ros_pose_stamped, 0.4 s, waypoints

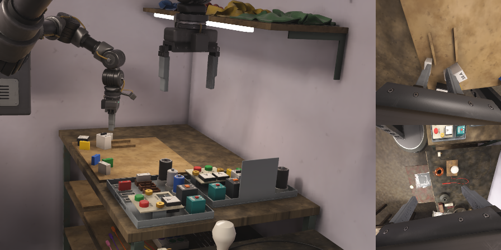R 460 -477 449, 0 0 -100, 97 26 0, 110. L 458 499 90, 0 0 -100, -28 -96 0, 36. Camera 128 -1478 628, 31 92 -25, 95 -30 7
right_pose: {position: {x: 0.4599, y: -0.4766, z: 0.4486}, orientation: {x: 0.608, y: 0.794, z: 0.001, w: 0.001}}
right_gripper: {position: 0.1100}
left_pose: {position: {x: 0.4578, y: 0.4987, z: 0.0897}, orientation: {x: 0.990, y: -0.144, z: 0.000, w: 0.000}}
left_gripper: {position: 0.0361}

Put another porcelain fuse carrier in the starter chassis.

right_pose: {position: {x: 0.4607, y: -0.4770, z: 0.4483}, orientation: {x: 0.608, y: 0.794, z: 0.001, w: 0.001}}
left_pose: {position: {x: 0.4454, y: 0.5299, z: 0.0824}, orientation: {x: 0.993, y: -0.118, z: 0.000, w: 0.001}}
